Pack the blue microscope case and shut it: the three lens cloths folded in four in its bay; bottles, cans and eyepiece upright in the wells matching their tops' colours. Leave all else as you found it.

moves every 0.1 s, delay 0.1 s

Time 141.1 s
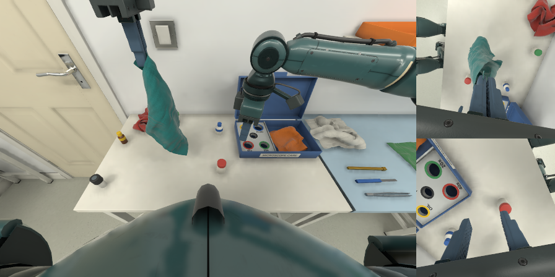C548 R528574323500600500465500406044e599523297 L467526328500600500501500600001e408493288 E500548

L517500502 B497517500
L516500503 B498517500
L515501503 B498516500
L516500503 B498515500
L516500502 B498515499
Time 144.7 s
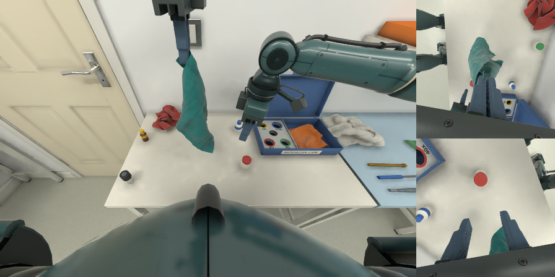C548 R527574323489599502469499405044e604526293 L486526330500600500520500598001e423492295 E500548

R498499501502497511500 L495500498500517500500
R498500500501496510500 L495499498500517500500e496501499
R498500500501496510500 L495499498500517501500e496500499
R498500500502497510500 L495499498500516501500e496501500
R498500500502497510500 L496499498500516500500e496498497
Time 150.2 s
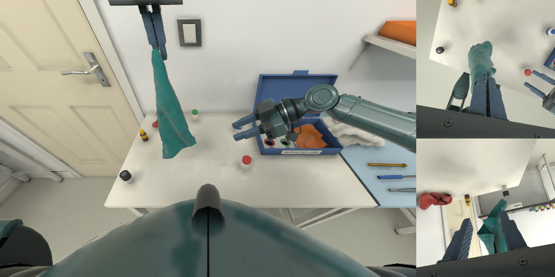C548 R519574323416554505495501400041e622547272 L474523330500600500597500523001e414492291 E500548

R492500500501504503500 L498500510500482500500e504496499
R492500499500504503500 L498500510500482500500e504495499
R492500500500504503500 L498500510500482500500e504497500
R491501500501504503500 L498500511500483500500e504498500
R491501500501504503500 L498500510501485500500
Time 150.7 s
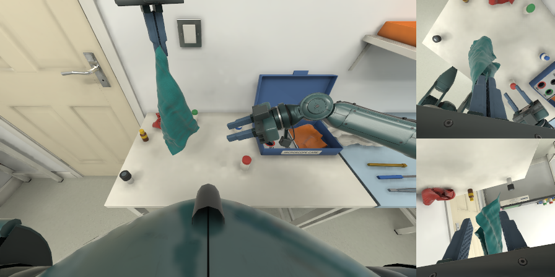C548 R514574323414549512487502401041e622548272 L473524336500600500585500553001e416490291 E500548

R492500500501504503497 L499500508501487500500
R492500499501504503500 L499500506500489500500
R492500499501504503500 L499500504500492500500
R495500500
L500500501500499500500
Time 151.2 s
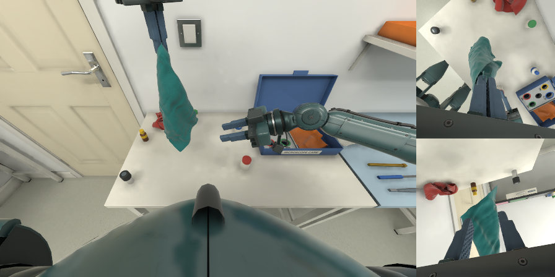C548 R510574323412545519481503402038e622549272 L472524338500600500575500567001e418490292 E500548

hold
L500500500
hold
hold
hold
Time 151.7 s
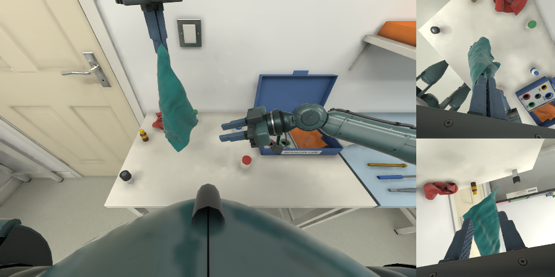C548 R510574323412545519481503402038e622549272 L472524338500600500574500567001e418490292 E500548

R497501500500502501500 L500500500500493500500
R493501500500503503500 L500500500500484500500
R491500499500504503500 L500500500500475500500e501494496
R491500500501504503500 L500500500500469500500
R491500500501504503500e499497504 L500500499500466500500
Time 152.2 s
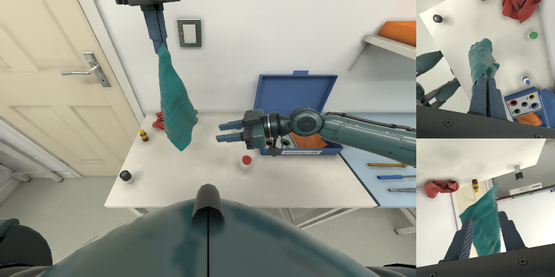C548 R507574323412541524475503403038e621549273 L472524339500600500548500588001e418488291 E500548

R492501500501504503497e498498504 L500500500500465500500
R492500499501504503500e499499503 L500500500500464500500
R492500499500503503500e497501504 L500500500500464500500
R491500500500503503500 L500500500500465500500
R491501500501504503500 L500500500500465500500e503493495
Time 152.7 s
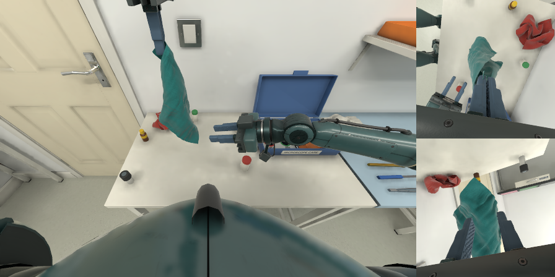C548 R502575323412536530469502405035e619549276 L472524338500600500485500599001e419485289 E500548

R492501499501504503500 L500500500500465499500
R492500499501504503497 L500500500500465500500
R492500500501504503497 L500500500500464500500e504493494
R492500500501504503500e492518500 L500500500500464500500
R492500500501504503500 L500500500500465500500
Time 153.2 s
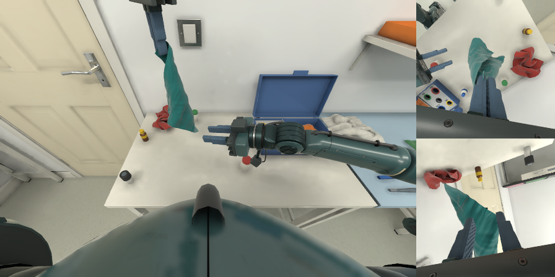C548 R498575323412530537461502408032e616559275 L472524338500600500428500569001e421481286 E500548

R492500500501504503500 L500500500500465500500
R492501500500504503500 L500500500500465500500e504493494
R492500500500504503500 L500500500500465500500
R492500500501504503500 L500500500501465500500
R492500500501504503500 L500500500500465500500e500499499
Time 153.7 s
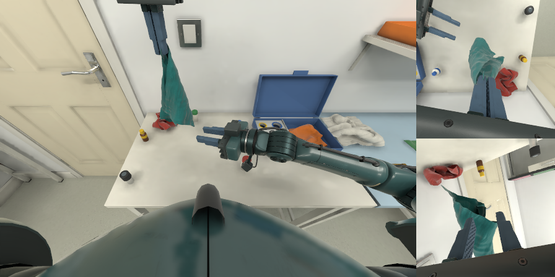C548 R493575323414524545454501411032e611570274 L472524338500600500400500505001e423478283 E500548

R493501500501504503500 L500500500500468500500
R494501501501503502500 L500500500500472500500
R496500501500502501500 L500500500500479500500e498503502
R497500500500502501500 L500499500500486500500
L499500500500492500500
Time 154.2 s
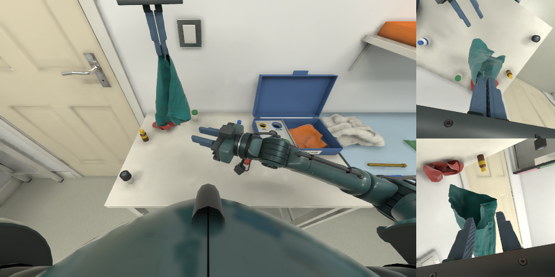C548 R490575323415521549450500413032e607578272 L472524338500600500406500467001e422479284 E500548

hold
R500499500
hold
hold
hold
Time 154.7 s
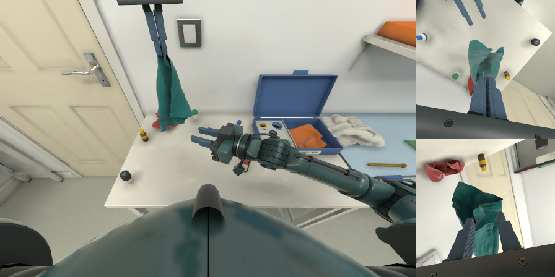C548 R490575323415521549450500413032e607578272 L472524338500600500407500464001e422479283 E500548

hold
hold
hold
hold
hold
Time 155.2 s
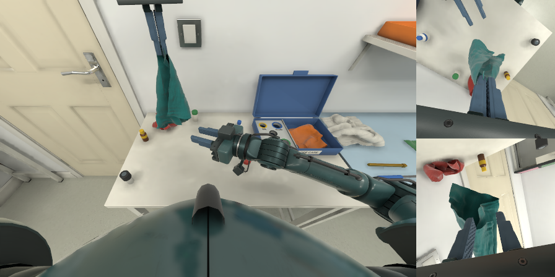C548 R490575323415521549450500413032e607578272 L472524338500600500407500464001e422479283 E500548

hold
hold
hold
hold
hold
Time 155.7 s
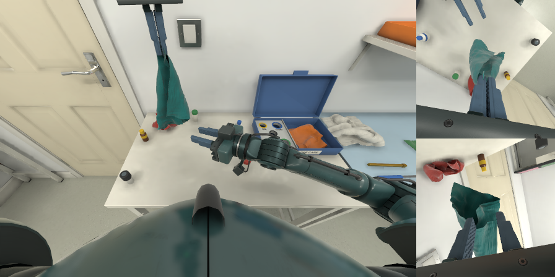C548 R490575323415521549450500413032e607578272 L472524338500600500407500464001e422479283 E500548

hold
hold
hold
hold
hold
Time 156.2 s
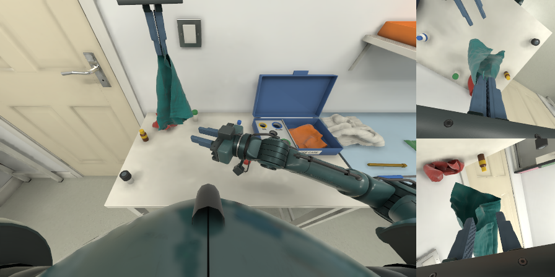C548 R490575323415521549450500413032e607578272 L472524338500600500407500464001e422479283 E500548

hold
hold
hold
hold
hold
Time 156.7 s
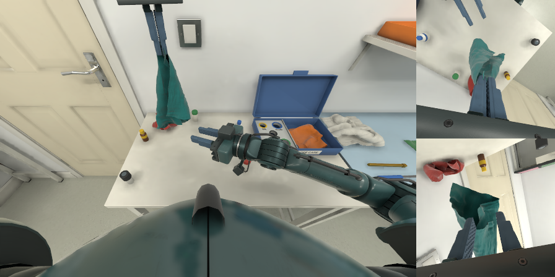C548 R490575323415521549450500413032e607578272 L472524338500600500407500464001e422479283 E500548

hold
hold
hold
hold
hold
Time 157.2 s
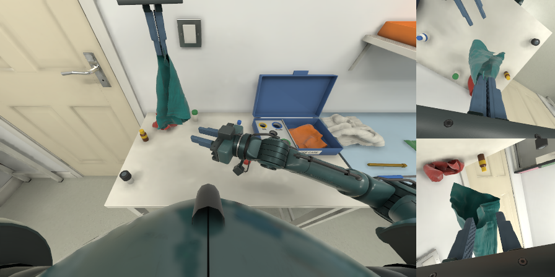C548 R490575323415521549450500413032e607578272 L472524338500600500407500464001e422479283 E500548

hold
hold
hold
hold
R500500503501497501497
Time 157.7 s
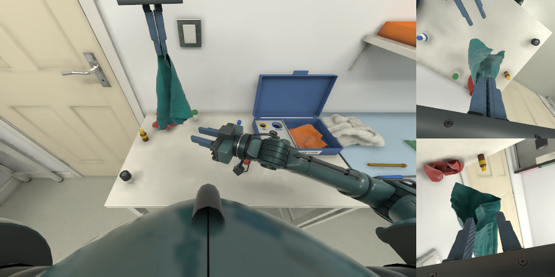C548 R490575323415521548450500413032e607578272 L472524338500600500407500464001e422479283 E500548

R500499506501495502500
R500498510501492503497
R500497513501489504495
R500497514501488504500
R501497514501490504500
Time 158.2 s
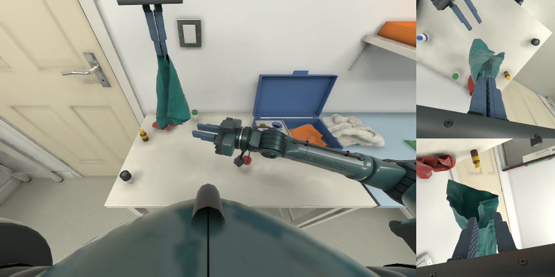C548 R490574329407514533466499406024e611562281 L472524338500600500407500464001e422479283 E500548

R500497514501491504500 L499500500
R497498512501492503500
R493500509501494501500
R488502505500497500497
R486501504500499500497
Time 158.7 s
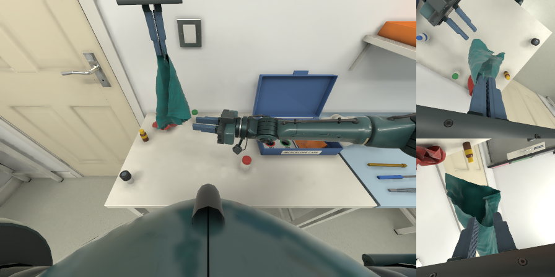C548 R487574334403511524476500403021e606544292 L472524338500600500407500464001e422479283 E500548

R486501503
R489501502
R493502502
R496501501
hold
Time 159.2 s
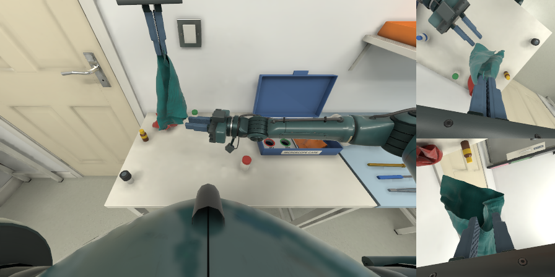C548 R483574335403511524476500403021e602546294 L472524338500600500407500464001e422479283 E500548

hold
hold
hold
hold
hold
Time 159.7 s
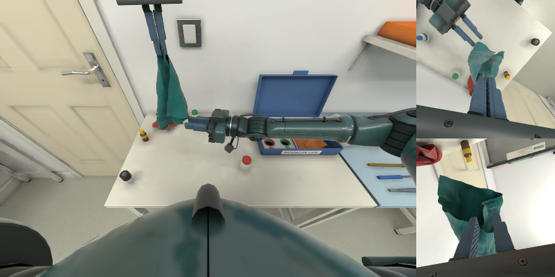C548 R482574335403511524476500403021e602546294 L472524338500600500407500464001e422479283 E500548

hold
hold
hold
hold
hold
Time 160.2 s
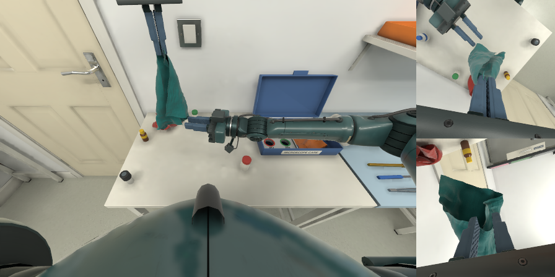C548 R482574335403511524476500403021e602546294 L472524338500600500407500464001e422479283 E500548

hold
hold
hold
hold
R498502501
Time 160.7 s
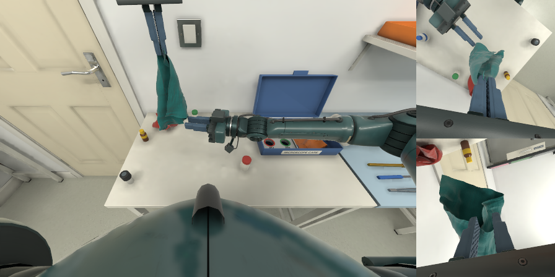C548 R483574335403511524476500403021e602546294 L472524338500600500407500464001e422479283 E500548

R495504501
R493504501
R492503502
R490501503
R489501503
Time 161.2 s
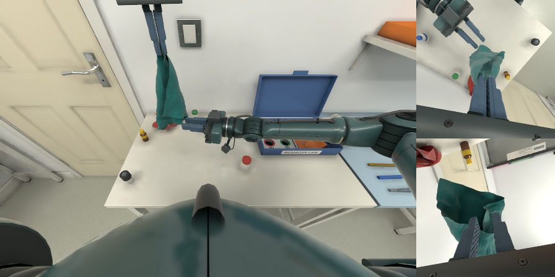C548 R479576336403511524476500403021e599549296 L472524338500600500407500464001e422479283 E500548

R489501503
R489500502
R490500502
R491500502
R495500502
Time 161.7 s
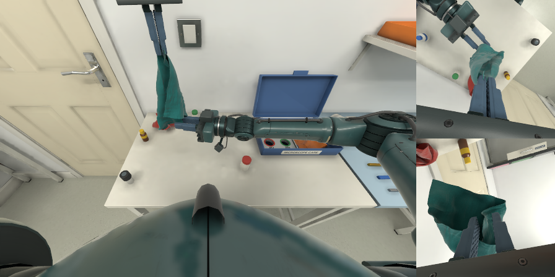C548 R473576338403511524476500403021e594551298 L472524338500600500407500464001e422479283 E500548

hold
hold
R500500500500500500492
hold
hold
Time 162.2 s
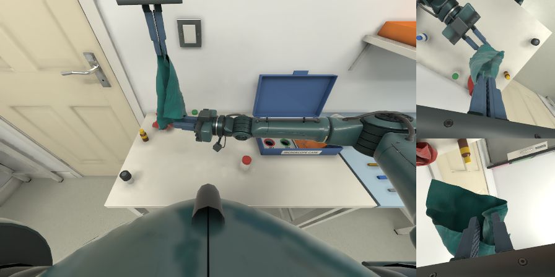C548 R473576338403511524476500403013e594551299 L472524338500600500407500464001e422479283 E500548

hold
R500500500500500500493
hold
hold
R500500500500500500505
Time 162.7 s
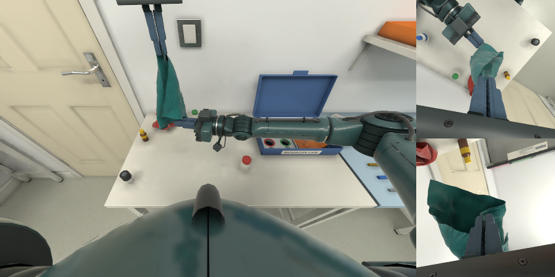C548 R473576338403511524476500403002e594551299 L472524338500600500407500464001e422479283 E500548

R500500500500500500495
hold
hold
hold
hold
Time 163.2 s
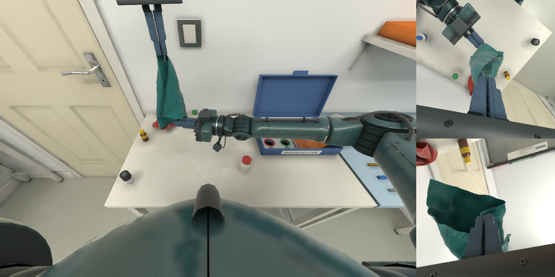C548 R473576338403511524476500403002e594551299 L472524338500600500407500464001e422479283 E500548

hold
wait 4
R501500497500502499500 L501500501500497500500
R503500494499503497500 L501501502500494500500
R505499492498503495500 L500502503500493500500
R507498492498504494500 L499502503500492500500
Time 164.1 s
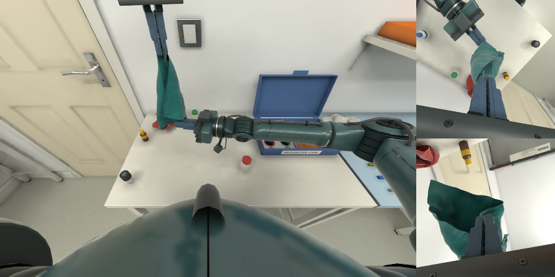C548 R474576336405515527473499404002e596555296 L472524339500600500409500458001e423479284 E500548

R508499490498504493500 L499503504500490500500
R509498489498505492500 L499503504500489500500
R510497489498505492500 L498504504500488500500
R511497488497505491500 L497504503500487500500e496506504
R512497488496505491500 L497505503501486500500
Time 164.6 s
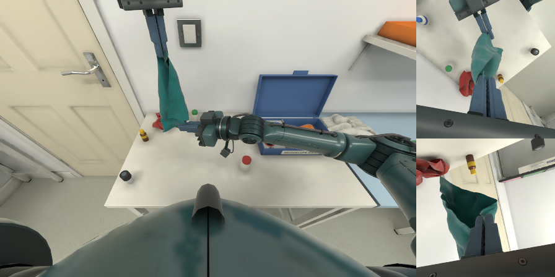C548 R479574330411530534464500407002e600562291 L471526341500600500420500440001e423480285 E500548

R512496488496505491500 L496506503501485500500
R514495488496504490500 L496507502500485500500
R515494489496503489500 L495508501500484500500
R515494489495502489500 L494509500500484500500e491506502
R516494489495501489500 L494508498500483500500
